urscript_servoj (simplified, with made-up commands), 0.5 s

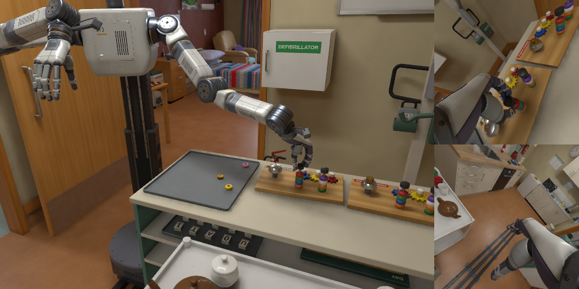R joints 88 13 -76 86 -128 90 -112, 625 21 448, 0 0 -100, 100 0 0, 96, tips 15 -12 123, 21 106 124, 4 106 125, -13 107 122, -28 104 102. L joints 39 31 38 37 -41 -79 85, 429 737 119, 0 0 -100, 59 -81 0, 30, tips 15 -24 125, 24 -69 126, 6 -69 126, -10 -40 65, -22 -40 59. Torso joints 914. Base. Camera 1474 485 640, -92 -5 -39, -4 100 -2
right: servoj([1.5423, 0.2331, -1.3270, 1.5002, -2.2267, 1.5761, -1.9597])
right: rq_move(0)
right: set_thumb([0.015, -0.012, 0.123])
right: set_index([0.021, 0.106, 0.124])
right: set_middle([0.004, 0.106, 0.125])
right: set_ring([-0.013, 0.107, 0.122])
right: set_little([-0.028, 0.104, 0.102])
left: servoj([0.6795, 0.5462, 0.6612, 0.6372, -0.7140, -1.3805, 1.4756])
left: rq_move(175)
left: set_thumb([0.015, -0.024, 0.125])
left: set_index([0.024, -0.069, 0.126])
left: set_middle([0.006, -0.069, 0.126])
left: set_ring([-0.010, -0.040, 0.065])
left: set_little([-0.022, -0.040, 0.059])
set_torso([0.914])
set_base([0.000, 0.000, 0.0000])

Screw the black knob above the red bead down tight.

right: servoj([1.5422, 0.2340, -1.3266, 1.5017, -2.2263, 1.5767, -1.9591])
left: servoj([0.6783, 0.5459, 0.6623, 0.6421, -0.7103, -1.3846, 1.4704])
left: rq_move(208)
left: set_thumb([0.015, -0.030, 0.125])
left: set_index([0.023, -0.062, 0.126])
left: set_middle([0.006, -0.062, 0.126])
left: set_ring([-0.010, -0.041, 0.066])
left: set_little([-0.021, -0.039, 0.060])
set_base([0.000, 0.000, -0.0001])
